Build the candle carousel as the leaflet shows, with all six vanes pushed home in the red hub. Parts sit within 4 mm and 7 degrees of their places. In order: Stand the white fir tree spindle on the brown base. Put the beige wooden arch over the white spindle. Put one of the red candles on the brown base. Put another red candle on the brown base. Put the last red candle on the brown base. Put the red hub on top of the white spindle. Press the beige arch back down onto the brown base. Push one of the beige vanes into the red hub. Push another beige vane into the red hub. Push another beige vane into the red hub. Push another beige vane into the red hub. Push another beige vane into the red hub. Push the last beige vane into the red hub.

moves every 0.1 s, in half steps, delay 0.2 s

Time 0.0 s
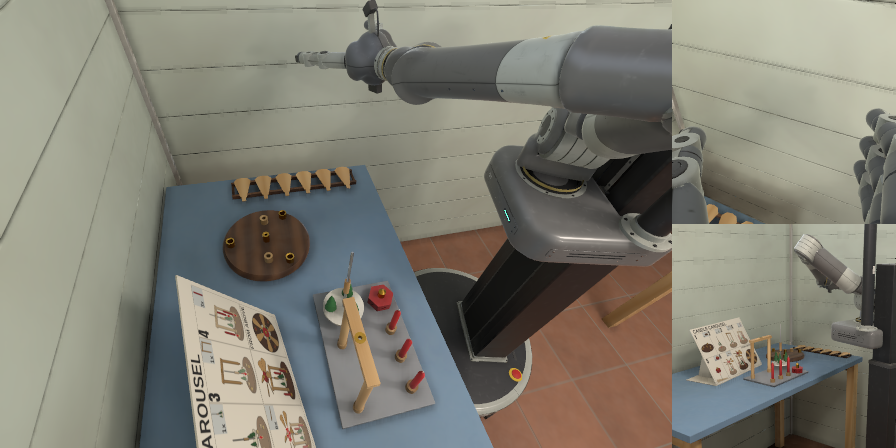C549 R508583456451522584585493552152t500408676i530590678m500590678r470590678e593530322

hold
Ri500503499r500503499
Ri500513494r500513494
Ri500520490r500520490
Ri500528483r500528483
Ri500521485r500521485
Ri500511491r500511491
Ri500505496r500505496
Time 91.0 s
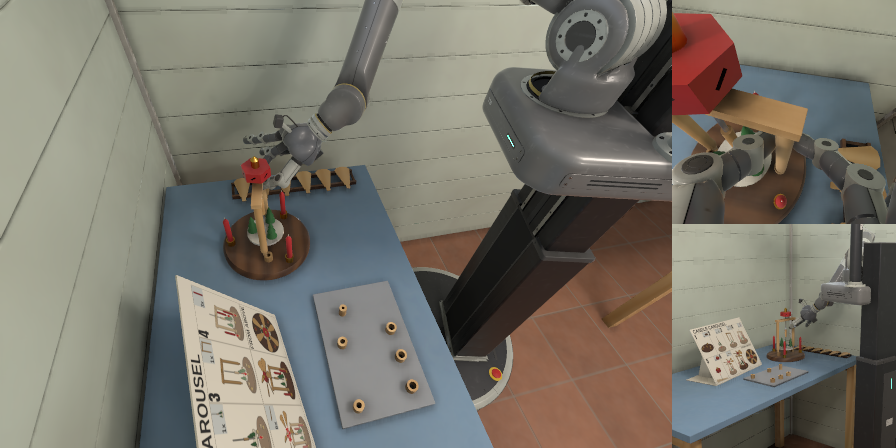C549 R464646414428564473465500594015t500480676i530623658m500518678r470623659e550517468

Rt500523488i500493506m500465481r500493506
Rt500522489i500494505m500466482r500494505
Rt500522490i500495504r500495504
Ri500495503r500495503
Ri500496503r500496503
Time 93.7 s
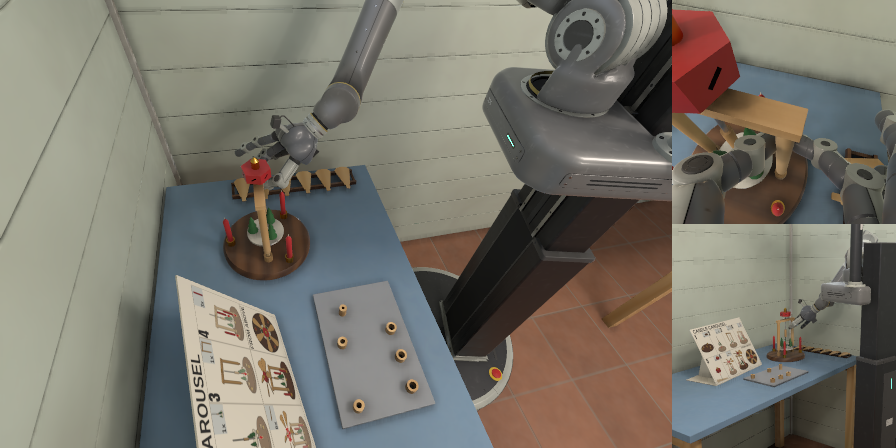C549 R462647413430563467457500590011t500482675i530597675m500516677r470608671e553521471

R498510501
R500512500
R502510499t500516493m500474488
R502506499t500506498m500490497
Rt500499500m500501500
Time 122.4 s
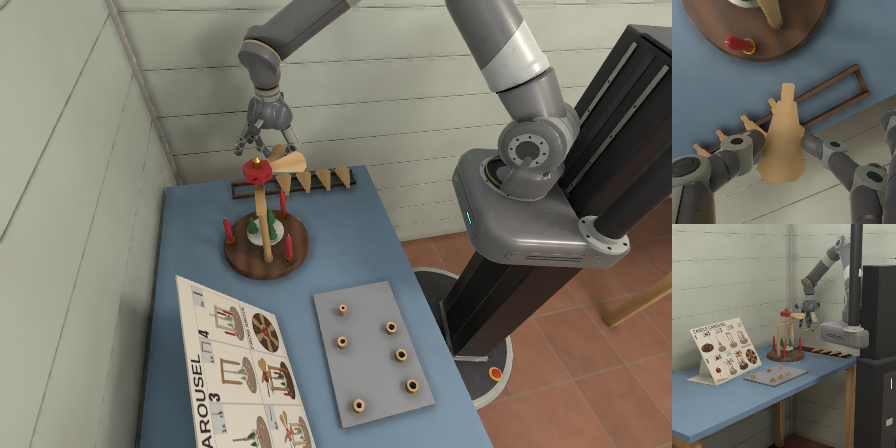C549 R469650444503600504408502540034t500469676i530602673m500527678r470600674e548526434

R556472467513534500500
R556474467513534500500
R555478463514534501500
R553480461515534503500
R552480457514534504500
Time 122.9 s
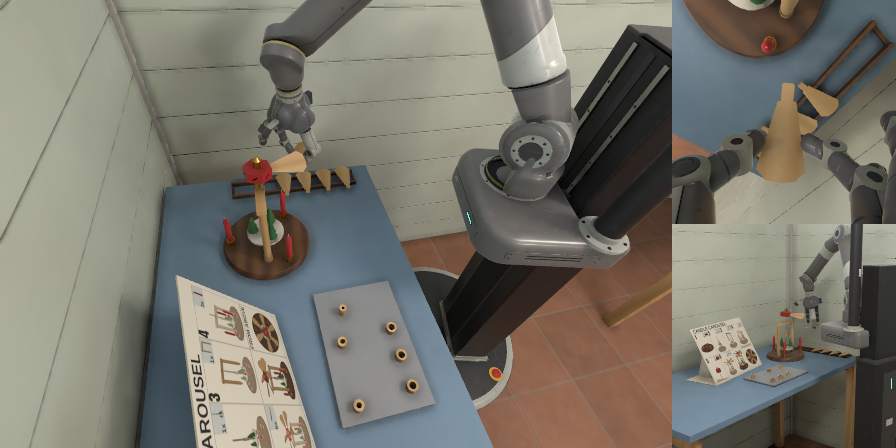C549 R485642436506599514426495567034t500469676i530602673m500527678r470600674e558512420

R551482455514534504500
R549484452514534504500
R546486449514534504500
R541486446515532506500
R538488443516532507500
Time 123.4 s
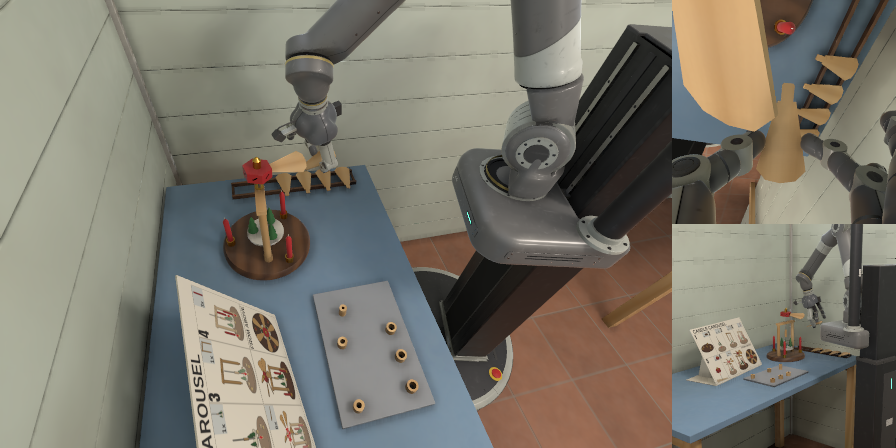C549 R499637425508596526453481586034t500469676i530602673m500527678r470600674e568504406

R533488439515532509500
R527488436513532510500
R520490434515532509500
R514490432516532510500
R504490432515532511500
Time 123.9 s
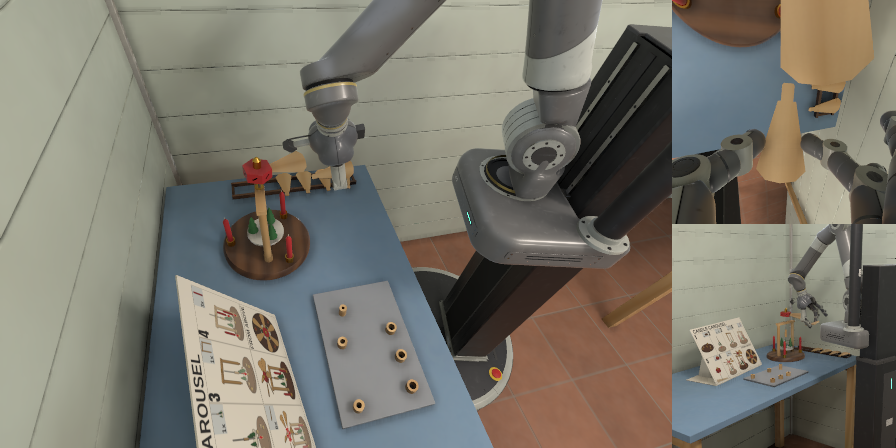C549 R509633409509593537483465592034t500469676i530602673m500527678r470600674e573501396

R494488433513532513500e472510482
R482486434516532513500e463516481
R472486438516530513500e458520475
R462486441514530514500
R451484450516528516500
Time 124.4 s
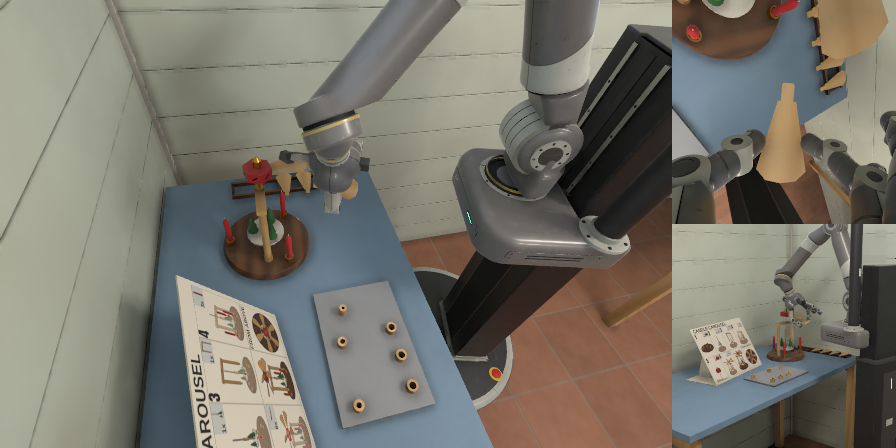C549 R509630390512588547517452586034t500469676i530602673m500527678r470600674e568503390

R432484465513524513500
R421484480510518510500
R430488503
R449494516503502503500
R470498520
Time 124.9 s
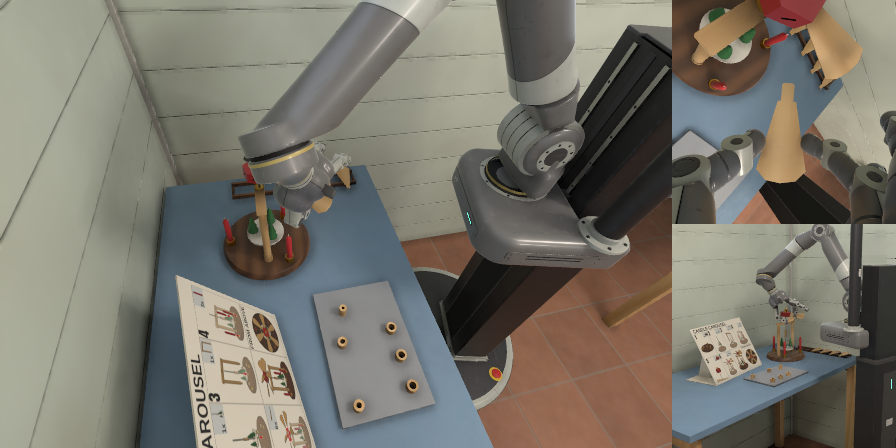C549 R493625379514583555543445572034t500469676i530602673m500527678r470600674e554511382

R485500510
R494500505
hold
hold
hold
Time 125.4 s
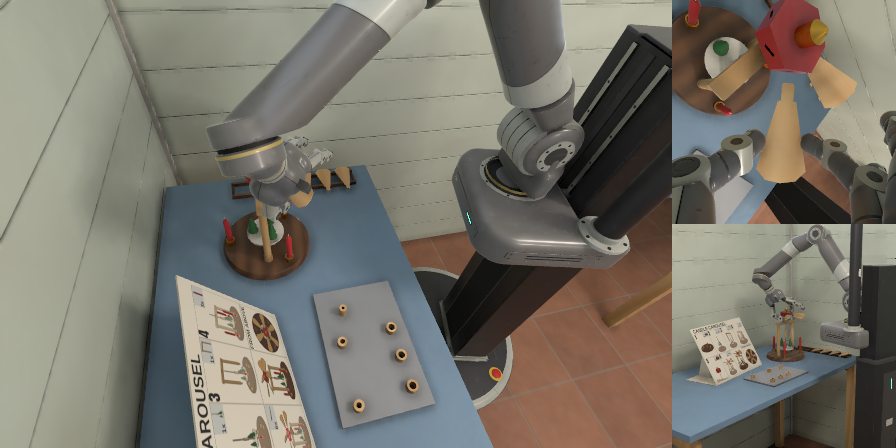C549 R485624382514582555544445571034t500469676i530602673m500527678r470600674e550514382

R497498503
R494498505500498500500
R492500506
R494500505
R494500502
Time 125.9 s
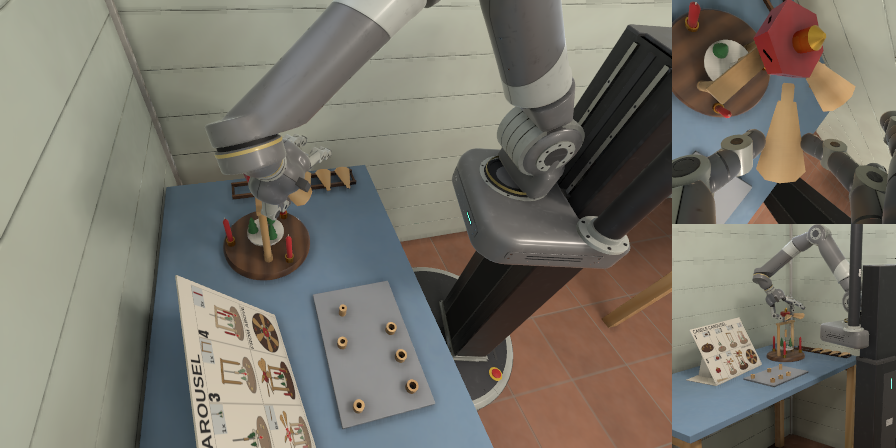C549 R484624383513582556543445571034t500469676i530602673m500527678r470600674e550514382

R495498504
R495498504
R495500504
R494500502
R494500502
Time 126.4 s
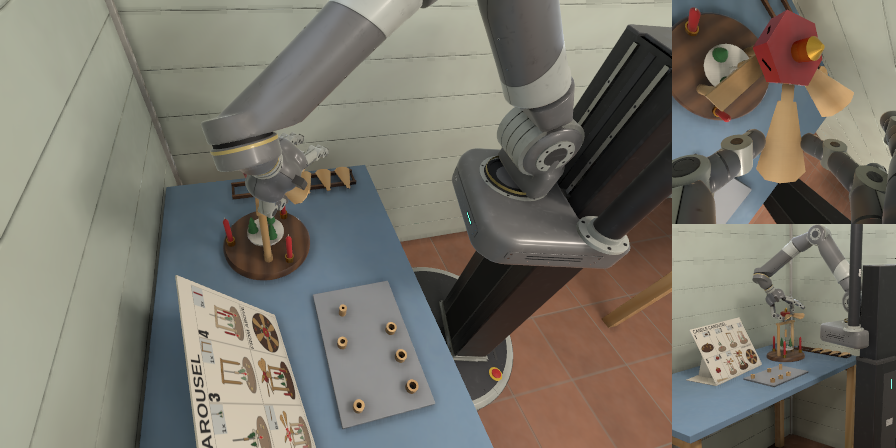C549 R483624384513582556543445571034t500469676i530602673m500527678r470600674e549515382

hold
hold
hold
hold
hold
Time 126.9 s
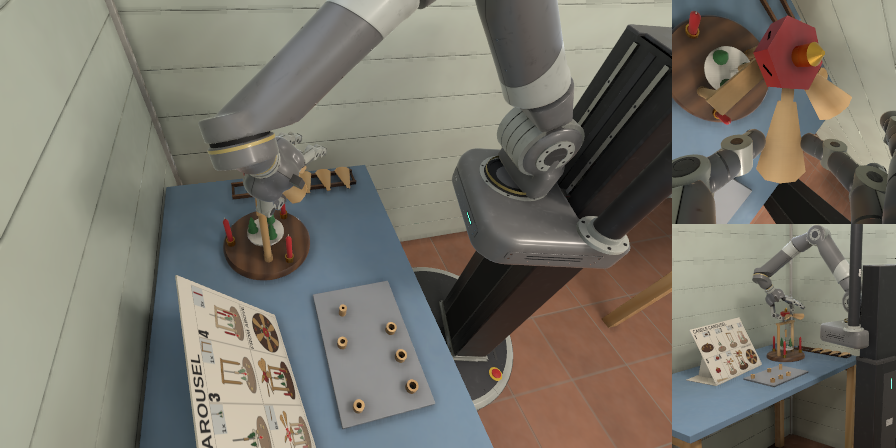C549 R482624384513582556543445571034t500469676i530602673m500527678r470600674e548515382

R494500505
R489500509501498502500
R490500510501494502500
R496500508501490502500
R503500510501484502500
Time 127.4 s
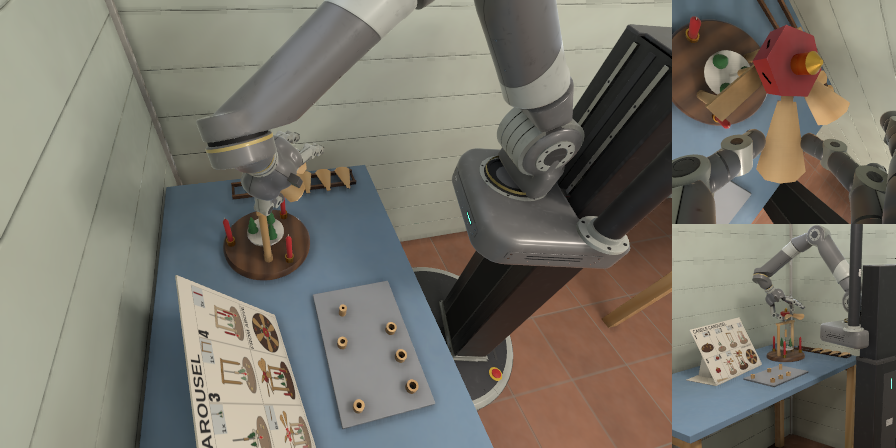C549 R480624385512582556543445571034t500469676i530602673m500527678r470600674e548515383

R507500512501478502500
R511498517502470499500
R511498520502466499500
R511500522502466499500e537476519
R509500524502464499500e537478519
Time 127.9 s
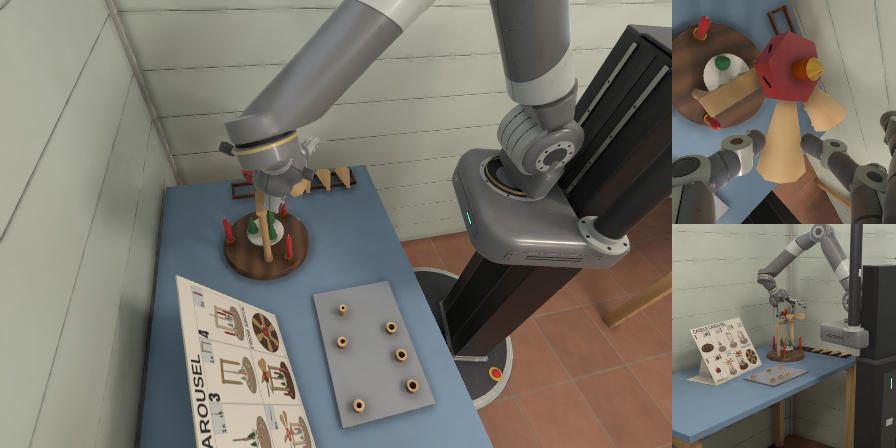C549 R482624389500581558527444578034t500469676i530602673m500527678r470600674e553512384

R506498523502464499500e538476515
R505498522502464499500e540478514
R503500523502464499500
R502500524503464500500
R499498524503464500500
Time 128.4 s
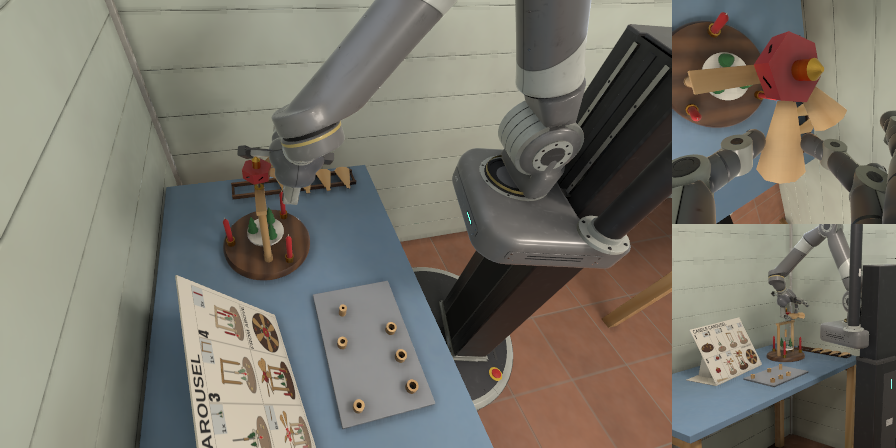C549 R483624395481580556498442582034t500469676i530602673m500527678r470600674e563505388

R498496523502466499500
R498498523502466499500
R496500524502466499500
R497498518500472500500
R496498514500478500500
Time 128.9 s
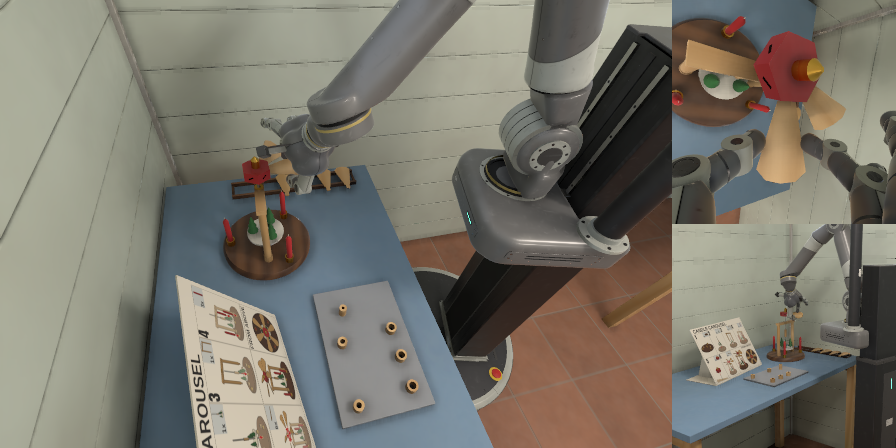C549 R482624401463579549471441575034t500469676i530602673m500527678r470600674e574501391

R496498508500486500500
R499500506500492500500
hold
hold
hold
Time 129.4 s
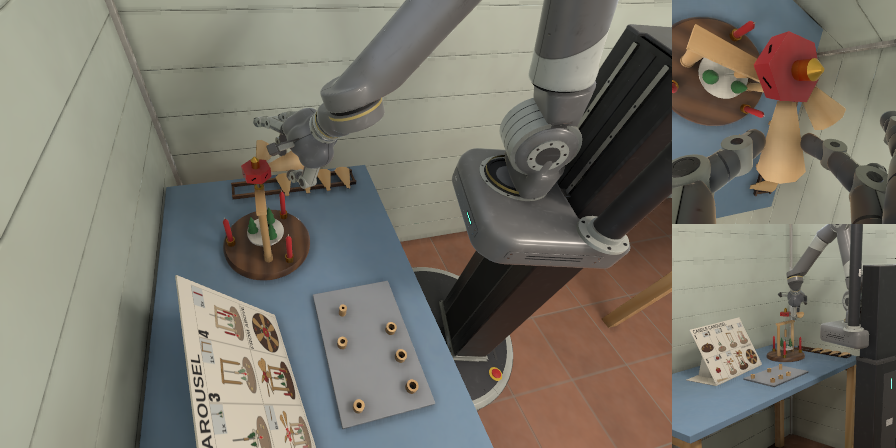C549 R481624404457579543459441569034t500469676i530602673m500527678r470600674e579499393

Rt500505499i500498500m500494499
Rt500503499i500499500m500497499
Rt500499500i500501500m500499500
Rt500498500m500501500
Rt500497500m500502500
Rt500496500m500504500
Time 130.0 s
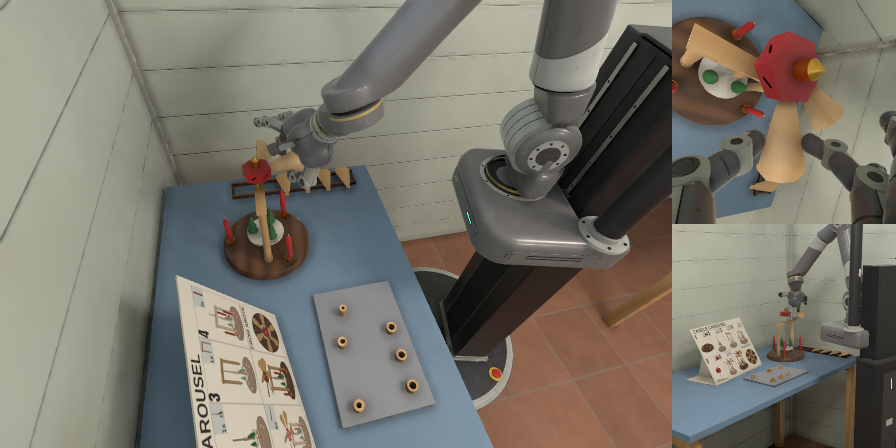C549 R481624404457579543459441569036t500468676i530602673m500528678r470600674e579499393

Rt500495500i500506496m500506500r500507496
Rt500497500i500513491r500514492
Ri500515490r500519488
Ri500515489r500516489
Ri500511492r500510492
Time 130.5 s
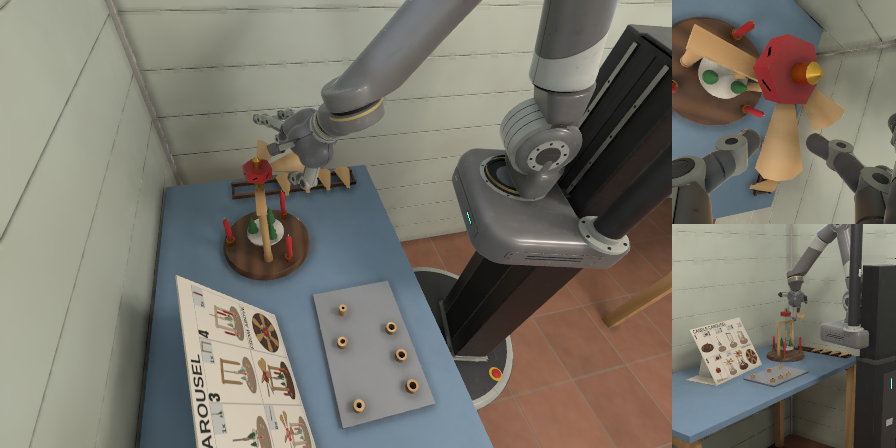C549 R481624404457579543459441569047t500464676i530610668m500534679r470610668e579499393

R503490495t500502500i500507494m500496499r500506495
R513474487t500505499i500498501m500491498r500499501
R523458484502498499500t500502500i500502498m500497500r500502498
R529446489502496499500t500505499i500498502m500494499r500499501
R529444507502490493500t500500501i500504497m500503501r500502498
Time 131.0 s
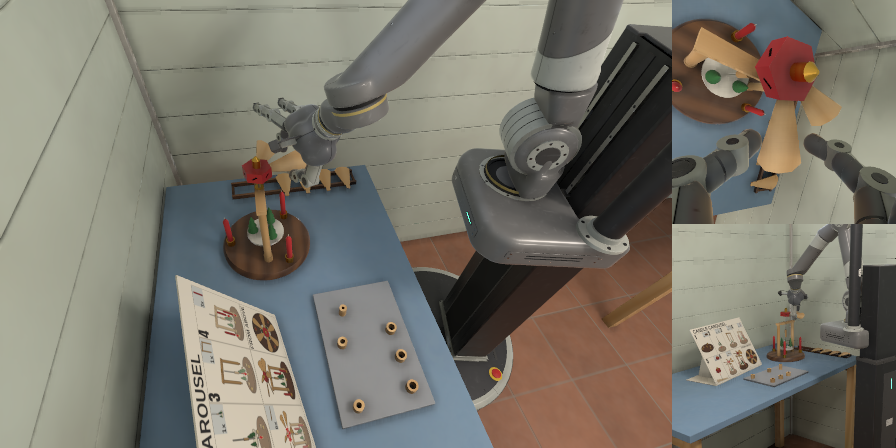C549 R483620402457579543459440569040t500466676i530621660m500529677r470623659e582499392

R526448535503482487500t500499500
R518460560503476485500r500501499
R507478575502474483500t500499500r500503497
R495500579500472482500
R487522578498470481500
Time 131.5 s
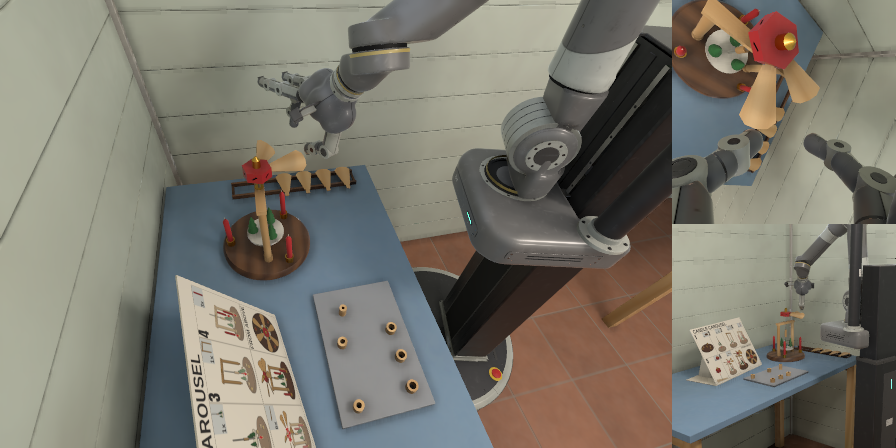C549 R490607410457582538444443560041t500466676i530625657m500531678r470622659e600496391

R482538575498470481500
R478548568496470483500
R479556562493470482500
R477562558492470484500
R475568552492470484500
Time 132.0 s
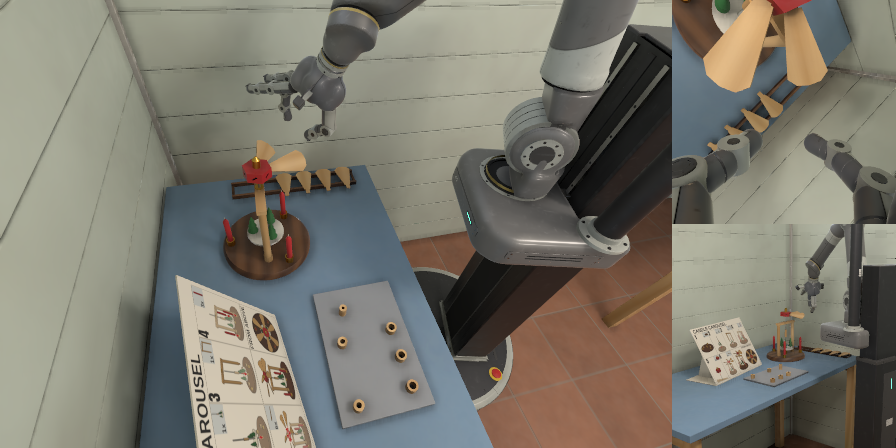C549 R486616430464590524420457542042t500466676i530625657m500531678r470622659e592497396

R476572546490468482500
R476574543489468483500
R478576539490470485500e431546583
R478578536490470485500e435554585
R478578533487470485500e437562581
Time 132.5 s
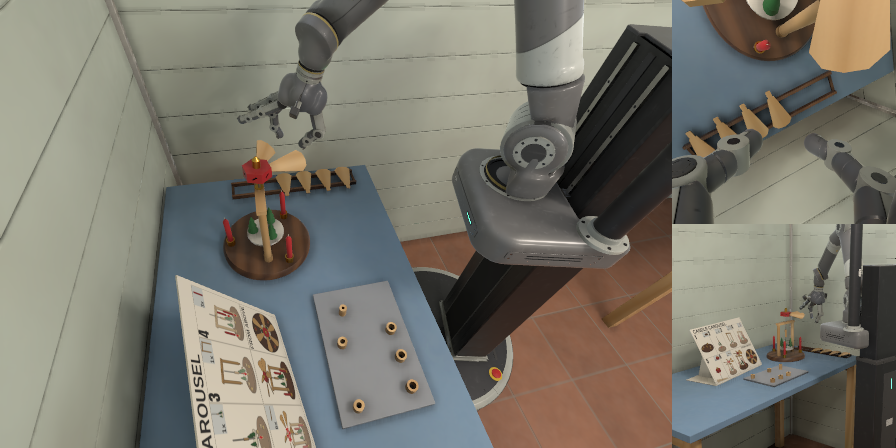C549 R479636443476597506405475520042t500466676i530625657m500531678r470622659e570504411

R479580531487468485500e437568575
R480582529489468486500
R482584525487470487500
R484586524488472489500
R485586520491476489500
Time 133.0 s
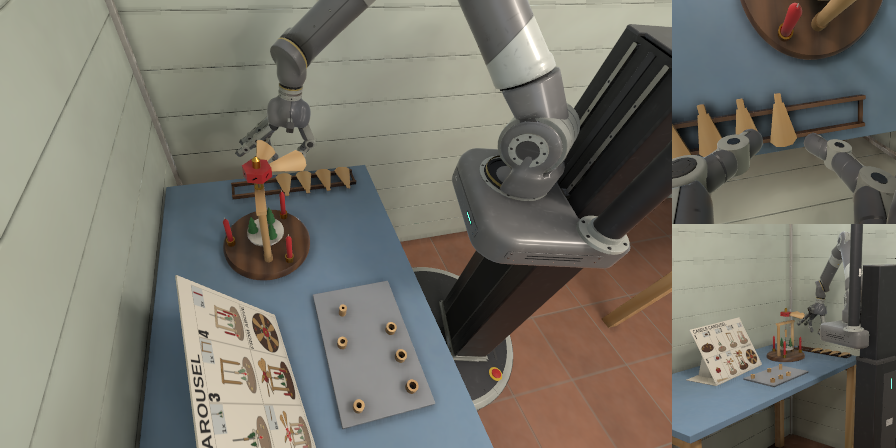C549 R474658451492599490401491492042t500466676i530625657m500531678r470622659e552522433

R489578512494484492500
R494562505
R500536503501498502500
R501516502
hold
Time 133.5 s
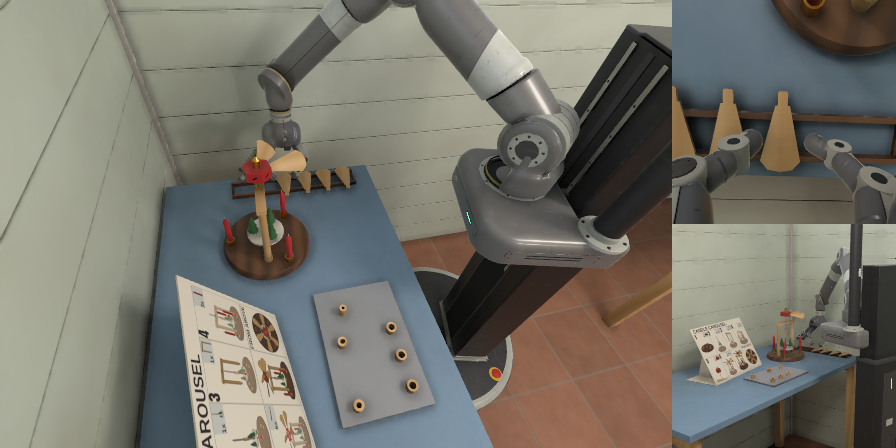C549 R471679454501598482403497477042t500466676i530625657m500531678r470622659e540543444

hold
hold
hold
R500510500
R500518500
R500522500497500500500
